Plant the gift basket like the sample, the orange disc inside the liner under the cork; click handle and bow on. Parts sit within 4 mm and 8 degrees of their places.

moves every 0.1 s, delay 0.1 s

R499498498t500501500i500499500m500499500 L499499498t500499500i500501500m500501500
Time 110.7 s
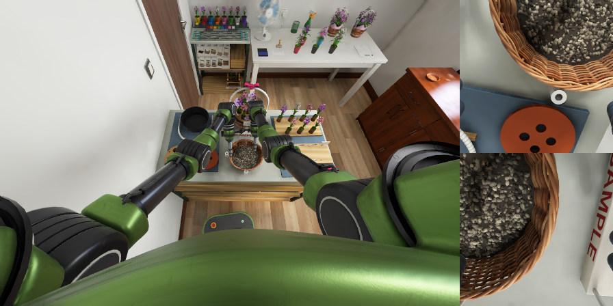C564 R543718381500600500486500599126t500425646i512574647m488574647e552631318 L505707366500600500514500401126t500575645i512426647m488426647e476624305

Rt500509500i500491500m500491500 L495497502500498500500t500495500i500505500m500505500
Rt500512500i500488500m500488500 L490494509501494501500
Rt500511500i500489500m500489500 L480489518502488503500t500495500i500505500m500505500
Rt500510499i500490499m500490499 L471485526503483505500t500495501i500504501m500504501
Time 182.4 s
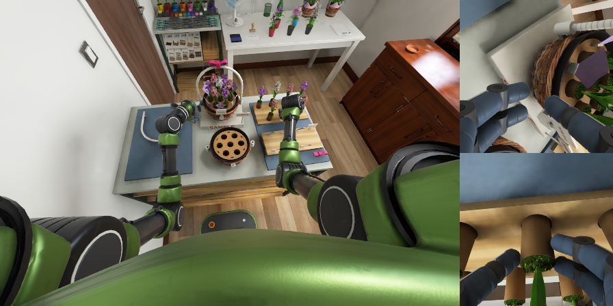C564 R591686411492588546401500483026t500478646i512520647m488522647e567648296 L466657383518579558542440568013t500516645i512486646m488485646e452656259

Rt500499500i500495500
Rt500504499i500498499m500497499
Rt500509498i500498499m500494499
R499498499t500510497i500497498
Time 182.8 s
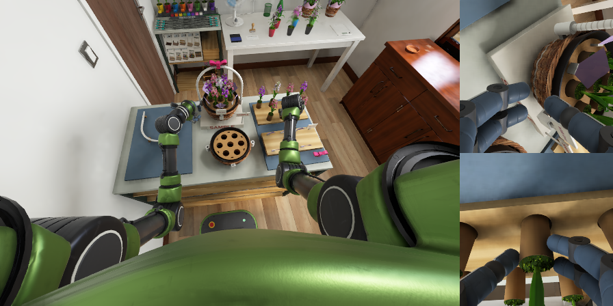C564 R591686411492588546401500483025t500478646i512519647m488522646e567648297 L466657383518579558542440568013t500516645i512486646m488485646e452656259

R499489499t500508498
R500480498t500506498m500493499
R501473492500496500500i500495499m500493498
R500472483500491500500t500506498m500492498
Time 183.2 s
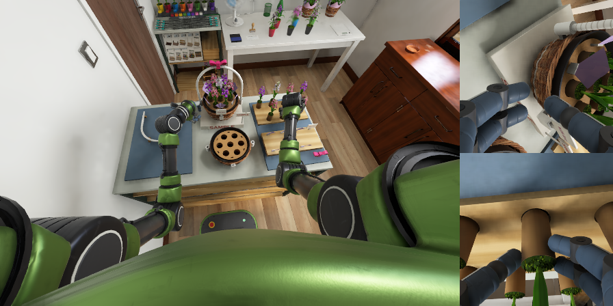C564 R591681410492588546402500482024t500479645i512519646m488522647e567648296 L466657383518579558542440568013t500516645i512486646m488485646e452656259

R491471469500483501500
R479470458500477501500t500507498
R462469454500473501500
R448471455499471501500t500508497i500495498m500492497
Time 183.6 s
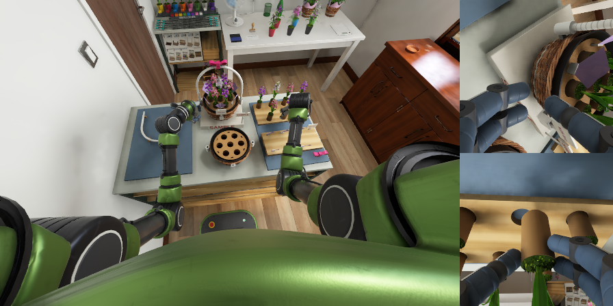C564 R585671398481588543408499460024t500479645i512519647m488522647e567652287 L466657383518579558542440568013t500516645i512486646m488485646e451656259

R437474459499471501500t500509497i500494498m500491497
R432477462500472500500
R430479464500473500500
R429480465500473501500
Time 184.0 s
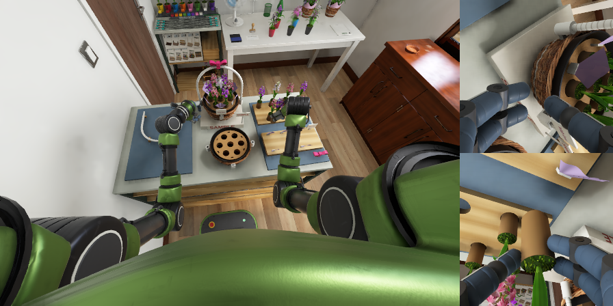C564 R561662383467588533429500430024t500479645i512519646m488522646e563655278 L466657383518579558542440568013t500516645i512486646m488485646e452656259

R428482465500473501500
R428484465500473501500
R427486466500473501500
R427488466500474501500
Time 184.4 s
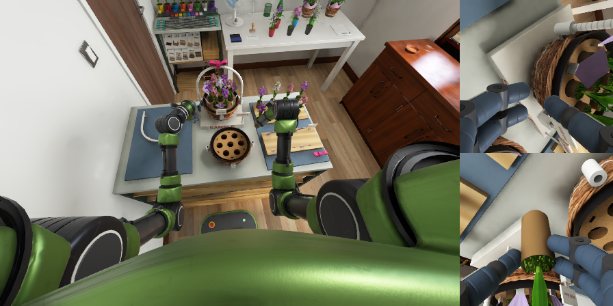C564 R539657373459588523451500413024t500479645i512519646m488522646e560656273 L466657383518579558542440568013t500516645i512486646m488485646e452656259

R426491466500474501500
R426494466500473501500
R425497466500472501500
R427502466500471501500
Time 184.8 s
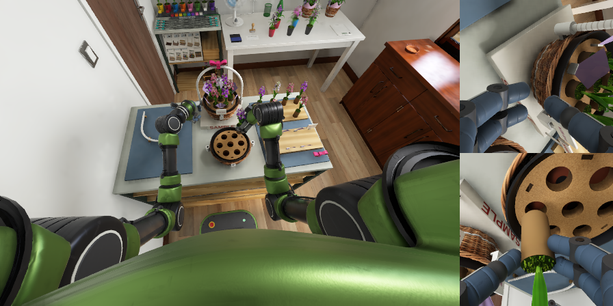C564 R515655361454588509480500402024t500479645i512519646m488522646e557657271 L466657383518579558542440568013t500516645i512486646m488485646e452656259

R435509469500472500500
R446517475500474500500
R465521484500482500500
R482522491500490501500
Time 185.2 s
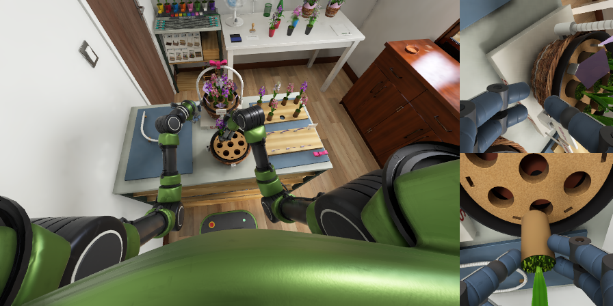C564 R496660351454589496510500401024t500479645i512518646m488522646e554657270 L466657383518579558542440568013t500516645i512486646m488485646e452656259

R494516496
hold
hold
hold
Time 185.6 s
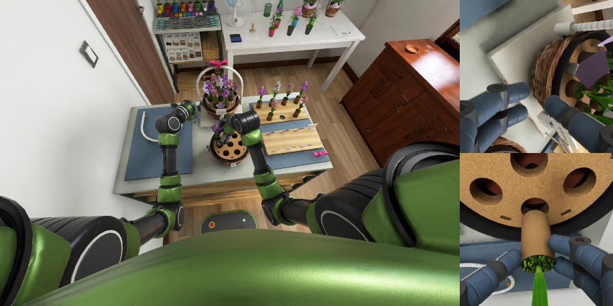C564 R494664350453588494513500401024t500479645i512518646m488522646e555657268 L466657383518579558542440568013t500516645i512486646m488485646e452656259

hold
R503504500499500500500
R506509500498500500500
R506513500
R504515499
